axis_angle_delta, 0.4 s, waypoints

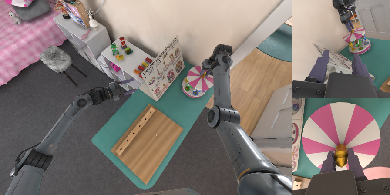R 622 -445 204, -1 0 -100, -24 -97 0, 28. L 530 39 306, 29 -96 -7, -76 -18 -62, 50. Base. Head -6 69. Camera 215 -5 910, 36 -4 -93, -10 -100 0

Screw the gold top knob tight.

right position: 0.2 -0.1 0.0; rotation: -0.01 0.00 -1.00 49.0; gripper: 0.0
left position: 0.1 0.0 0.0; rotation: -0.71 -0.61 -0.34 0.1
base: 0.0 0.0 0.0
